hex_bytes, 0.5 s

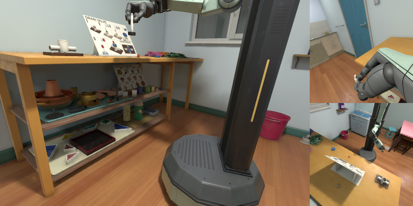R -112 -147 792, -10 65 -75, -99 -7 8, 0, tips 21 44 149, 22 70 151, 8 52 82, -14 50 72. Base. Camera 836, 2 31 95, 100 -5 0

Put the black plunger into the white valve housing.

800800800800800800FFF800800800800800800800800800800800800F1A802805
